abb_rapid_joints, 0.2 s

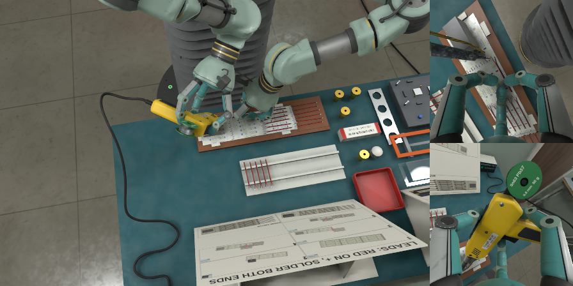R joints 120 1 -126 122 -145 118 27, 489 -119 201, 63 -53 -57, -65 -76 0, 63, tips 0 -42 146, 33 18 146, -34 20 146. L joints 89 28 -111 117 -117 60 -106, 407 24 26, 0 -34 -94, -100 0 0, 13, tips 0 15 133, 13 -7 133, -13 -7 132. Torso joints 337. Base. Camera 859 -129 951, -38 5 -92, 18 98 -2
T_ROB_R: MoveAbsJ [119.7,1.1,-126.2,122.4,-145.1,118.1,27.0], vmax, fine, tool0;
T_ROB_R: g_MoveTo 63.4;
T_ROB_R: Set_thumb [0.0,-41.6,146.1];
T_ROB_R: Set_index [33.3,18.5,146.4];
T_ROB_R: Set_middle [-33.9,20.0,145.7];
T_ROB_L: MoveAbsJ [89.2,28.3,-111.1,116.7,-116.9,59.9,-105.9], vmax, fine, tool0;
T_ROB_L: g_MoveTo 13.2;
T_ROB_L: Set_thumb [0.0,14.7,132.6];
T_ROB_L: Set_index [12.6,-7.4,132.5];
T_ROB_L: Set_middle [-12.6,-7.3,132.4];
Set_torso [336.5];
Set_base [0.0,0.0,0.0];

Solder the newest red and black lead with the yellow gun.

T_ROB_R: MoveAbsJ [119.3,0.9,-126.6,122.2,-145.3,118.1,27.2], vmax, fine, tool0;
T_ROB_R: g_MoveTo 48.7;
T_ROB_R: Set_thumb [1.0,-12.5,137.0];
T_ROB_R: Set_index [5.1,-10.4,129.4];
T_ROB_R: Set_middle [-18.0,9.1,139.9];
T_ROB_L: MoveAbsJ [89.4,28.8,-111.0,117.0,-116.9,60.0,-105.6], vmax, fine, tool0;
T_ROB_L: g_MoveTo 13.5;
T_ROB_L: Set_thumb [0.0,15.3,132.3];
T_ROB_L: Set_index [13.3,-7.3,132.2];
T_ROB_L: Set_middle [-13.2,-7.1,132.2];
